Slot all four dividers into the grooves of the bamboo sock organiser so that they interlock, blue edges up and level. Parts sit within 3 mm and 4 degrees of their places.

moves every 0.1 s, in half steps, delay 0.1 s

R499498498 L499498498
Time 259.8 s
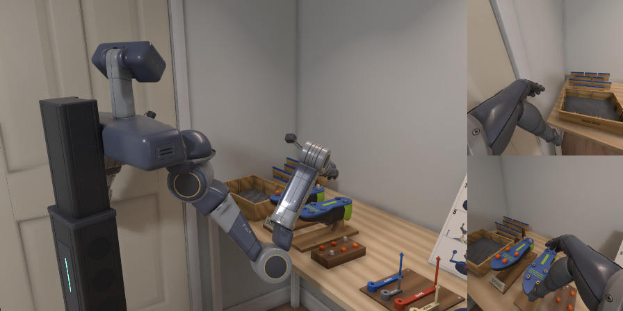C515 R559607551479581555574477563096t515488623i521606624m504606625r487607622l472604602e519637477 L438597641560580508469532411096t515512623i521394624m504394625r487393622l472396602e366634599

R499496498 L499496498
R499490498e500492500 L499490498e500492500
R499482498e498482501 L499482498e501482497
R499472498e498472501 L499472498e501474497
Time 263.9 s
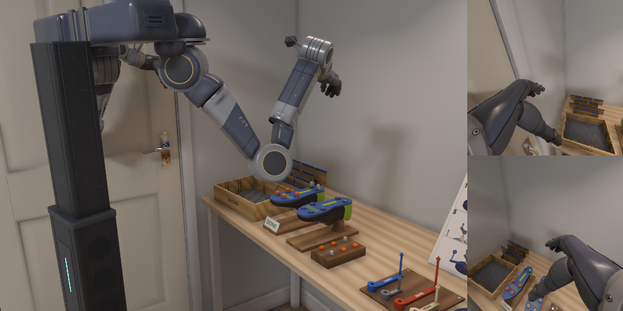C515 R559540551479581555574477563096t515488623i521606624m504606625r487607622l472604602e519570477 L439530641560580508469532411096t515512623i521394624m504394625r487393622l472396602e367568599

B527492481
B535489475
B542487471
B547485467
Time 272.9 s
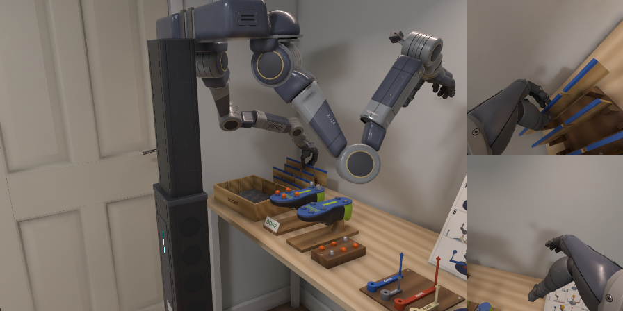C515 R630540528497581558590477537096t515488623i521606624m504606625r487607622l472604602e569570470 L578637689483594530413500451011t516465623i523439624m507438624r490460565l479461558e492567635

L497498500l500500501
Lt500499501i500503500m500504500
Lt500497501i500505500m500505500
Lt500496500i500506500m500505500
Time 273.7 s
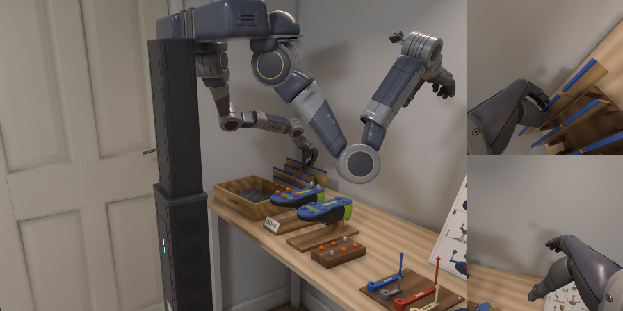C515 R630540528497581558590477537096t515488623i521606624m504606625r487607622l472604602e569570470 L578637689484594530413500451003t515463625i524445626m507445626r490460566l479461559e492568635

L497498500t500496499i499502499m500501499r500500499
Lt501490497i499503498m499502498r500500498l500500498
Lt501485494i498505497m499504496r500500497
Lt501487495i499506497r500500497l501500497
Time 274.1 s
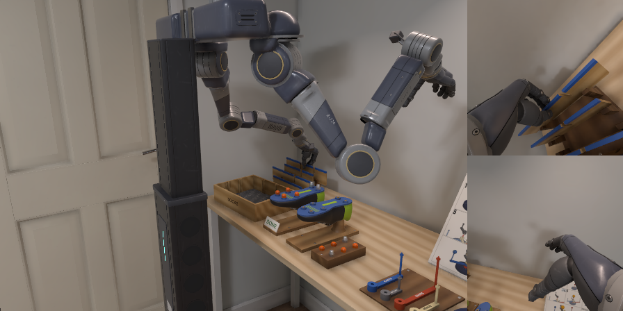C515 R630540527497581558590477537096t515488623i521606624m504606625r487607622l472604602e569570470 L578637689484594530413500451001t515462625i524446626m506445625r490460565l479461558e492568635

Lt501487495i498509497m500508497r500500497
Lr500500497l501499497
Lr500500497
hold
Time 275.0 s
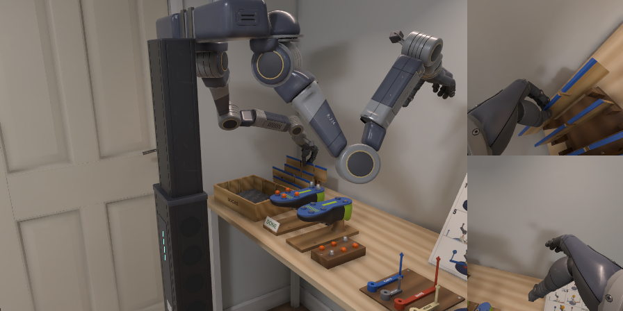C515 R630540528497581558590477537096t515488623i521606624m504606625r487607622l472604602e569570470 L578633689484594530413501451000t515462624i524447626m507446625r491460558l479460553e491566637

L478430487498482501500
L461446477501466502500
L454472474501452502500r500498499l500499499
L455492476501442502500e512512486
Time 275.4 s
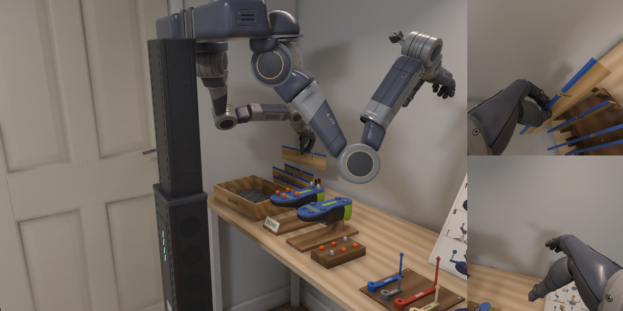C515 R630540528497581558590477537096t515488623i521606624m504606625r487607622l472604602e569570470 L574619687479594527420500440000t515462624i524447625m507446625r490459557l479459551e487567637

L458500476501440502500
L458500476501440502500
L455502476501438504500
L452502476501438504500
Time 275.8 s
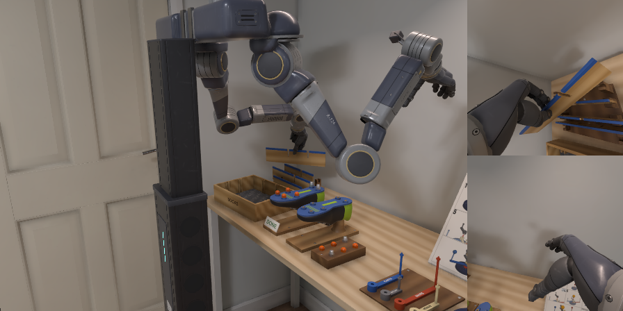C515 R630540528497581558590477537096t515488623i521606624m504606625r487607622l472604602e569570470 L564617681469594516454500411000t515462624i524447625m507446625r490458556l478458551e489570633

L452502476500438503500
L453502477500438503500e528496497
L453502477500438503500e526494498
L453502477500440503500e524496495
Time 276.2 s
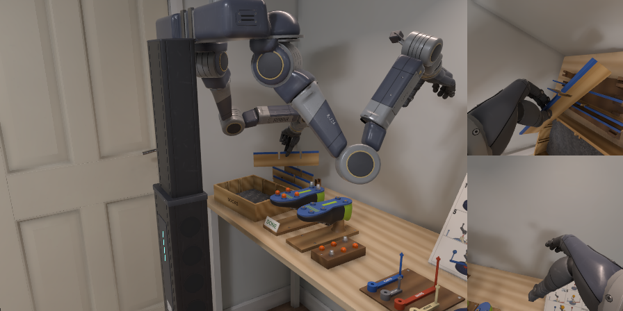C515 R630540527497581558590477537096t515488623i521606624m504606625r487607622l472604602e569570470 L553618675464593500500500400000t515462624i524447625m507446625r490458556l478458550e495571631

L453504477500440503500
L455504479500442503500
L468502484498460501500t502486496m499507497r500499500
L483500490498480501500
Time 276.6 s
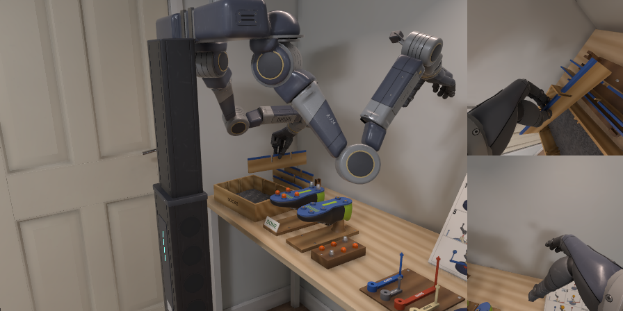C515 R630540527497581558590477537096t515488623i521606624m504606625r487607622l472604602e569570470 L544619670467593483545500411000t515462624i524447625m507446625r490458556l478458550e498571629

L489500496500488500500
L489500496500488500500
L488500494500488503500
L489500496501488502500
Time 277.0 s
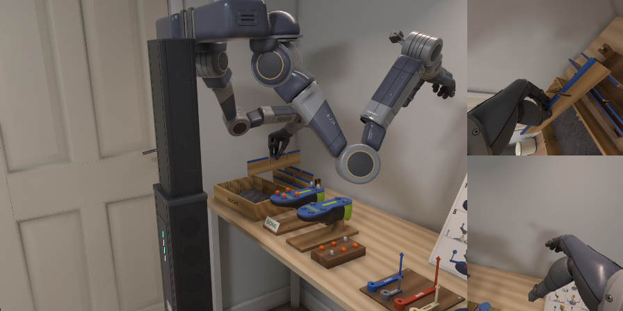C515 R630540527497581558590477537096t515488623i521606624m504606625r487607622l472604602e569570470 L541619669469593478557500418000t515462625i524447625m506446626r490457556l478458550e499571628

L488500497500488500500
L495496496500490497500e515512477
L498496497500490497500e531522447
L485502493498486501500e537524436
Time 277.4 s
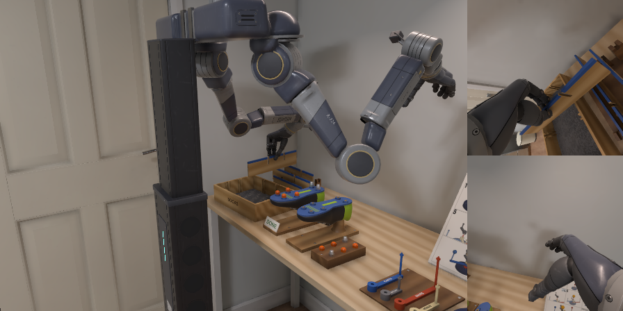C515 R630540528497581558590477537096t515488623i521606624m504606625r487607622l472604602e569570470 L539619668471593476564500423000t515462625i524447625m506446626r490457556l478458550e500572626

L474504489500478503500e532516446
L471504487501470502500e534508452
L472502489500468500500e540500456
L469504485498466501500e542496459
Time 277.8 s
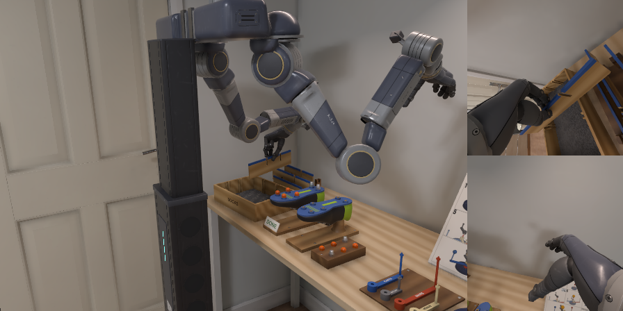C515 R630540527497581558590477537096t515488623i521606624m504606625r487607622l472604602e569570470 L536620666475593471576500435000t515462625i524447625m506446626r490457556l478458550e507576613

L467504485498460501500e545490464
L463506483498454501500e546484471
L457506479498448501500e545478477
L451506477498444501500e544472482
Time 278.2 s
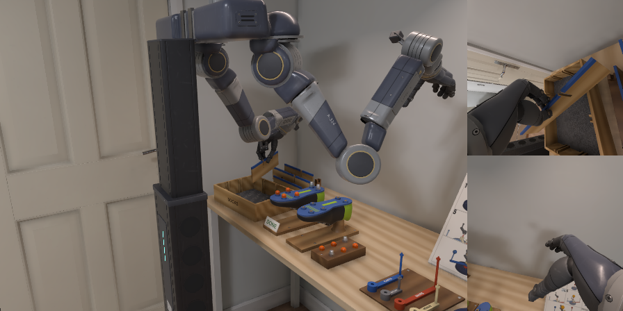C515 R630540527497581558590477537096t515488623i521606624m504606625r487607622l472604602e569570470 L529621662485592464592500460000t515462625i524447625m506446626r490457556l478458550e517575605

L449506475498440501500e541470492
L448508474498438501500e536472501
L448508474498440501500e529474509
L449506475498440501500e524474512
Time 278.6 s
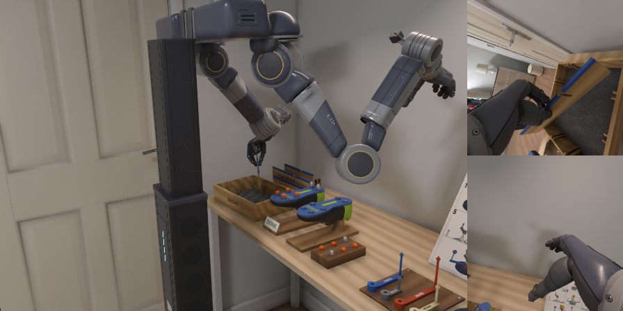C515 R630540527497581558590477537096t515488623i521606624m504606625r487607622l472604602e569570470 L519623657502592460600500505000t515462625i524447625m506446626r490457556l478458550e525569603

L449508475500440500500e524470519
L450512472500444500500t503486494m499507496e524468522
L461520477497460500500e517472523
L474528485497478500500e508482521
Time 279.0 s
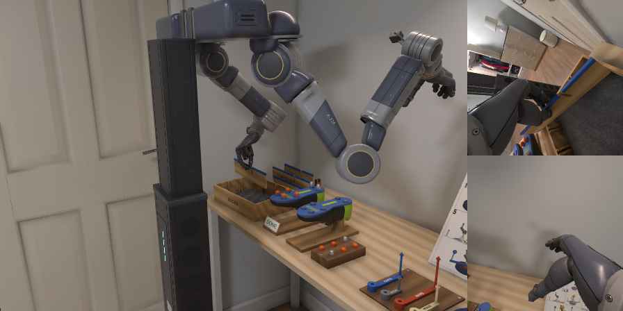C515 R630540527497581558590477537096t515488623i521606624m504606625r487607622l472604602e569570470 L509625651520592465588500548000t516462625i524447625m506446626r490457556l478458550e531563606

L486522491500490500500e504490512
L493510498
hold
hold
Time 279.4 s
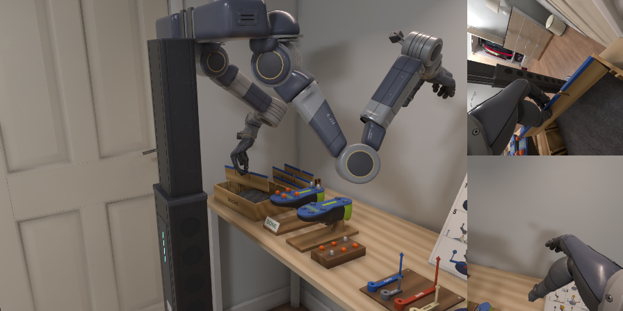C515 R630540528497581558590477537096t515488623i521606624m504606625r487607622l472604602e569570470 L505629649524591466582500558000t516462624i524447625m506447625r490457556l478458550e532560609

L499498498
hold
hold
L498506501497506502500
L498512504492508503500t501486495i497508497m500506497e497494517
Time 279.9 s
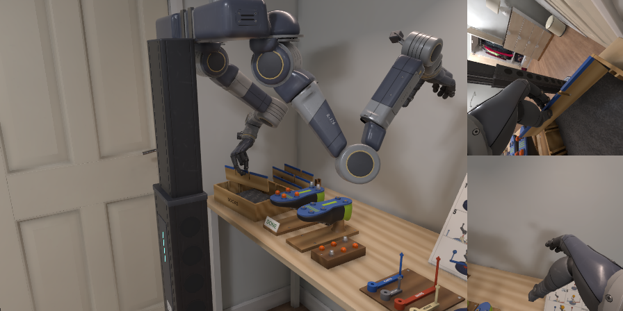C515 R630540527497581558590477537096t515488623i521606624m504606625r487607622l472604602e569570470 L505629649523591466582500557000t516462624i524447625m506447625r490457556l478458550e532561608

L498514504494506502500e500490520
L498512504e502492513
L498512501e499496508
L497514500
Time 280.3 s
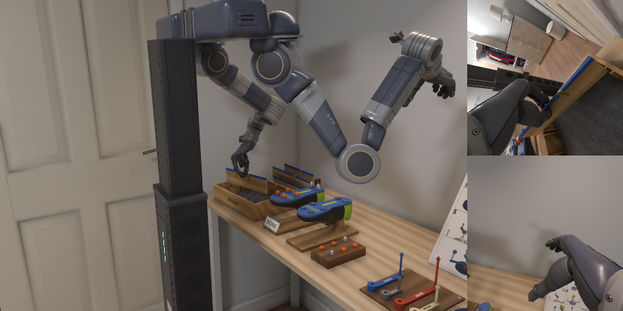C515 R630540528497581558590477537096t515488623i521606624m504606625r487607622l472604602e569570470 L505632650520590462584504553000t515462624i523446626m506447625r490457556l478458550e532559612

L497516500
L499514498
L499510498
hold
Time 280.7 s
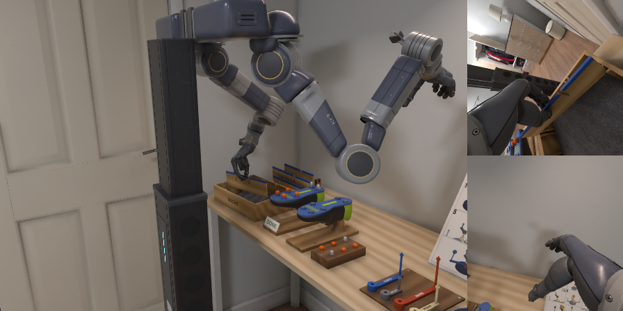C515 R630540527497581558590477537096t515488623i521606624m504606625r487607622l472604602e569570470 L505636650520590462584504554000t515462624i523446626m506447625r490457556l478458550e530560613

L497502500
hold
hold
hold
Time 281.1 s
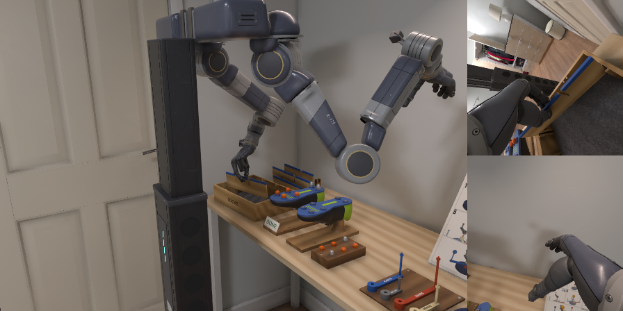C515 R630540527497581558590477537096t515488623i521606624m504606625r487607622l472604602e569570470 L505637650520590462584504554000t515462624i523446626m506447625r490457556l478458550e530560613

hold
L498498501t502480493i498511496m499509496l500500501
L497498502t502477491i498512495m499510495
L497500502501500502500
L499504498504500502500i497513494m499511494
L499506496505500504500t503477490
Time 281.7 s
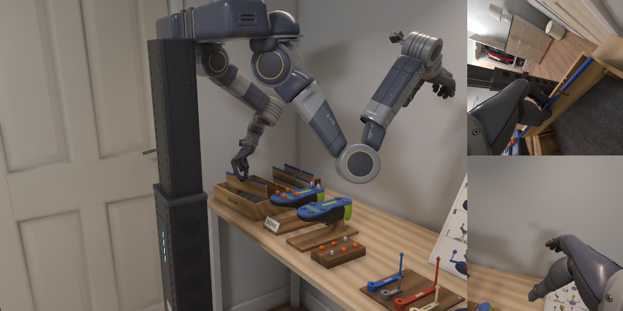C515 R630540527497581558590477537096t515488623i521606624m504606625r487607622l472604602e569570470 L505637650520591463584504554000t515461624i524447626m506447625r490457556l478458551e530560613

L499506496506500505500
L502506496506500505500
L502508496505500504500
L500508497504500502500
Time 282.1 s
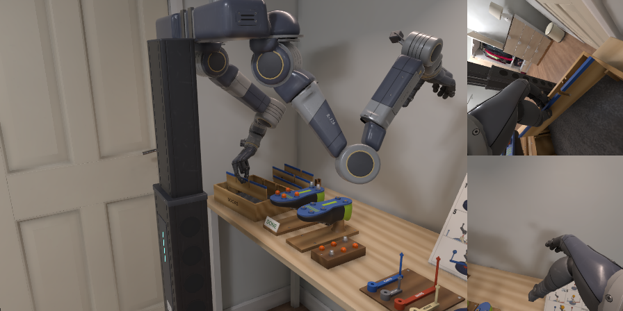C515 R630540527497581558590477537096t515488623i521606624m504606625r487607622l472604602e569570470 L506639650516593467584505554000t515461624i524447625m505447625r490457556l478458551e530561610

L499508498
L499510498
L497510500
L497510500
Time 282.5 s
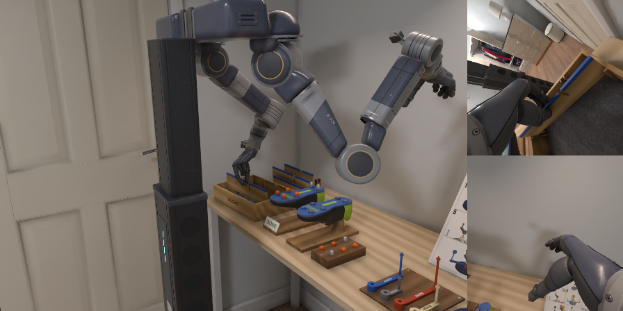C515 R630540527497581558590477537096t515488623i521606624m504606625r487607622l472604602e569570470 L506641649515593468584505554000t515461624i524447625m505447625r490457556l478458551e530562609

L497510500
L498510501
L500510500
L499510498
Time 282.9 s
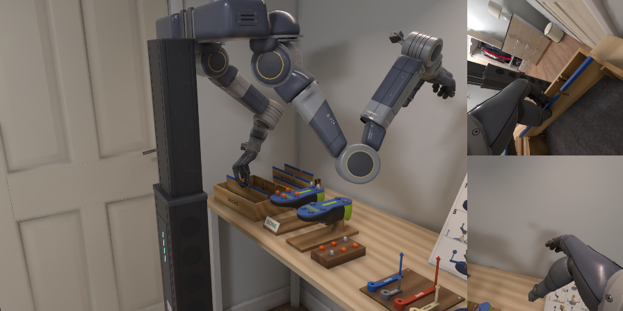C515 R630540527497581558590477537096t515488623i521606624m504606625r487607622l472604602e569570470 L506644649516593468584504554000t515461624i524447625m505447625r490457556l478458551e529563610

L497510500
L497510500
L497510500
L497510500
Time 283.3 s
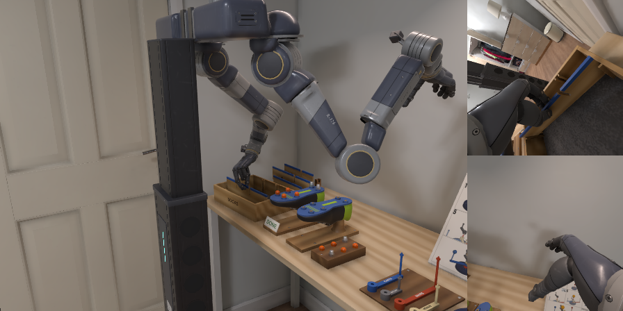C515 R630540527497581558590477537096t515488623i521606624m504606625r487607622l472604602e569570470 L506646649516593468584504554000t515461624i524447625m505447625r490457556l478458551e528563611

L497510500
L499510498
L499510498
L497510500
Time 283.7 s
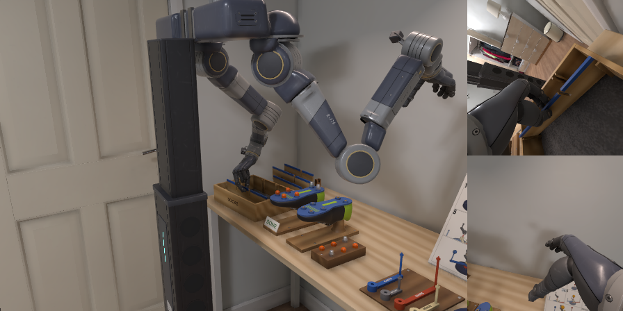C515 R630540527497581558590477537096t515488623i521606624m504606625r487607622l472604602e569570470 L506649649515593468584505554000t515461624i524447625m505447625r490457556l478458551e527564612

L498508501
L498508501
L499510498
L499510498
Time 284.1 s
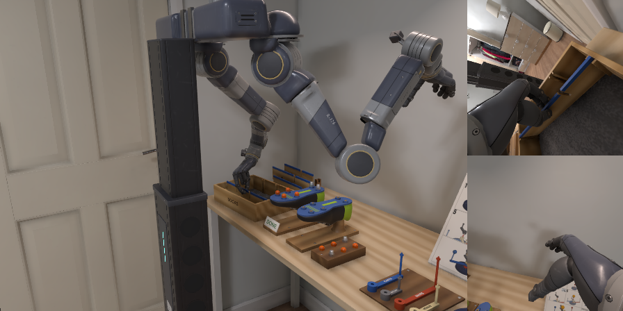C515 R630540527497581558590477537096t515488623i521606624m504606625r487607622l472604602e569570470 L506651649516593468584505554000t515461624i524447625m505447625r490457556l478458551e525565613

L497508500
hold
hold
L497500500t501482493i497510496m500508496
Lt500494498i499503499m500503499
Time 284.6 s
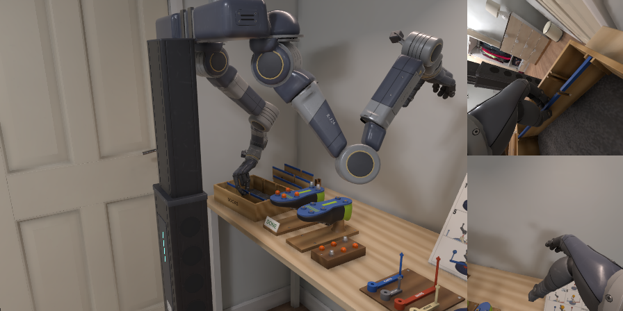C515 R630540527497581559590477537096t515488623i521606624m504606625r487607622l472604602e569570470 L506652649516593468584504554000t515461624i524447625m505447625r490457556l478458551e525565614

Lt500501500i500499500m500499500
L499498498t500502500i500498500m500498500
Lt500503500i500497500m500496500
Lt500504500i500496500m500496500
Lt500506500i500493500m500493500r500502503l501502502
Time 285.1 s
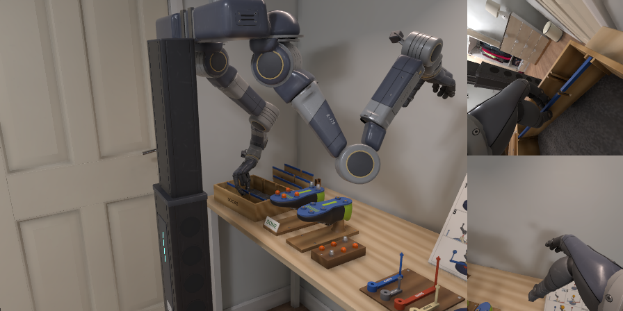C515 R630540527497581558590477537096t515488623i521606624m504606625r487607622l472604602e569570470 L506652649516593468584504554005t515464625i524445626m506445625r490457556l478458551e525565613

Lt500504500r500501503l500501503
Lt500502500r500502507l501502505
Lm501499500r500500504l500501503
Lr500500504l500500502
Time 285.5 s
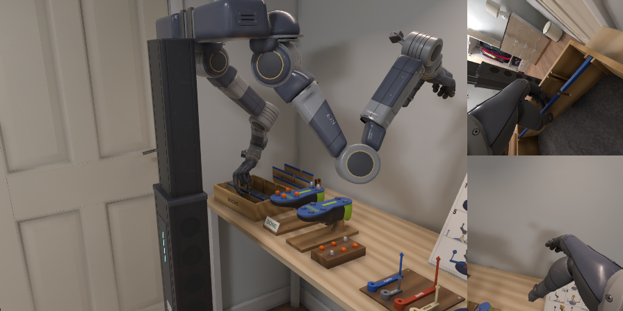C515 R630540527497581558590477537096t515488623i521606624m504606625r487607622l472604602e569570470 L506652649516593468584504554016t515469624i524438626m506438625r490458560l478460554e525565613

L498496501t500503500i499497500m501497500r500500502l500500502
L497478500m500497500r500500502e515490497
L500458500500502500500
L507440502504514502500i500499500r500501501l500500502
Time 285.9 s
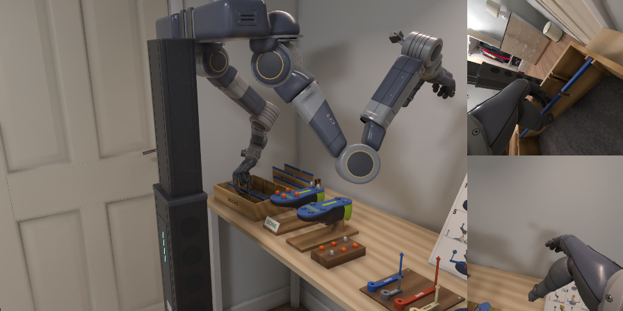C515 R630540528497581558590477537096t515488623i521606624m504606625r487607622l472604602e569570470 L505650650516593468584504554020t515471625i524436626m507436625r490459564l478460557e526564613

L515432507507530502500r500501501
L527448513510546503500
L533470518511556504500r500500501l501501501
L534482519512560503500e507506442
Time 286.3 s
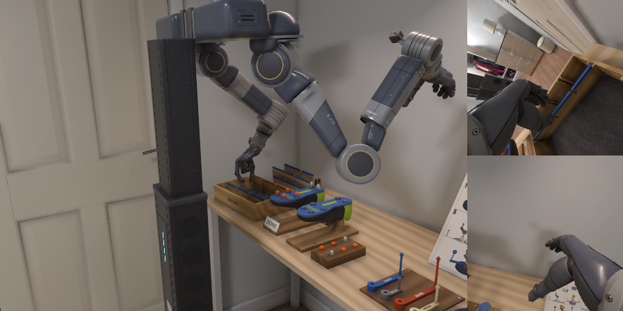C515 R630540527497581558590477537096t515488623i521606624m504606625r487607622l472604602e569570470 L509637651507595470594503535022t515472624i524435626m506435625r490460565l478460559e532563602

L537486523513562501500
L538490522512560499500
L537490520512560499500
L535490521512560496500
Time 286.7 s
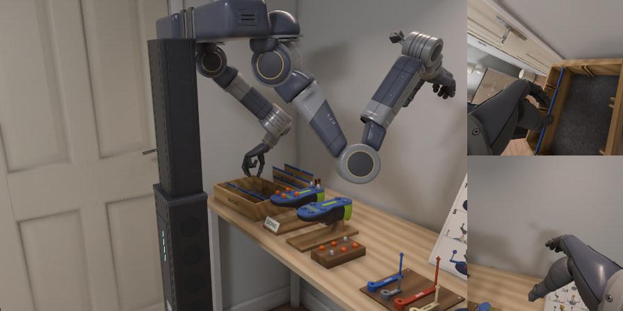C515 R630540527497581558590477537096t515488623i521606624m504606625r487607622l472604602e569570470 L517634657494598479599504489022t515472624i524435626m506435625r490460566l479461560e532565589

L535490521512560493500e478520449
L535488521511560492500e474520452
L535488521510560493500e468522459
L534490522508560491500e462524466
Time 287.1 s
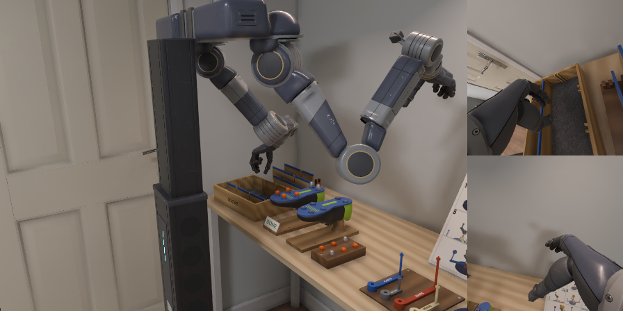C515 R630540527497581558590477537096t515488623i521606624m504606625r487607622l472604602e569570470 L526632662491599491583503445022t515472624i524435626m506435625r490459566l479461560e527570577

L534490522507560490500e460524472
L532490523507560490500e459522481
L532490523506560488500e460522490
L532490523503560488500e464522499
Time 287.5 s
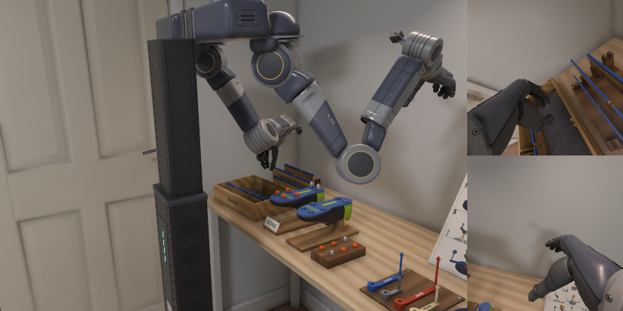C515 R630540527497581559590477537096t515488623i521606624m504606625r487607622l472604602e569570470 L534630667496600501550503413022t515472624i524435626m506435625r490459566l479461560e518575571

L533490525502560486500e467520509
L533492525502560486500
L533494525501560487500
L532496526498562487500
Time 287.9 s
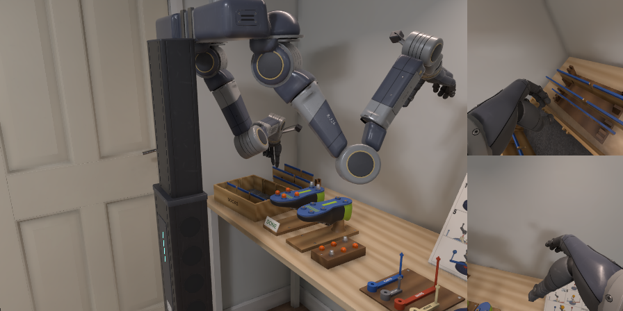C515 R630540527497581559590477537096t515488623i521606624m504606625r487607622l472604602e569570470 L543628673507600502505502400022t515472624i524435626m506435625r490459566l479461560e510580573

L533500525495562486500
L535502527493560488500
L536504528493560488500
L536506528492562489500
